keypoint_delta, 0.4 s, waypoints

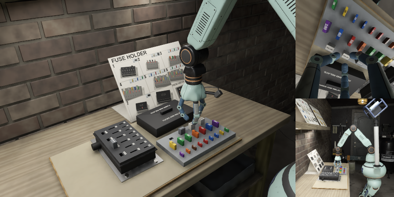R 142 478 776, 0 100 0, -83 0 -56, 29, tips 0 -22 146, 20 12 146, -19 11 146. Base. Camera 555, -3 44 90, 100 6 0

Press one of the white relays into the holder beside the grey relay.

R502519499495499500503499504t500500499i500499500m500500500 B500500500
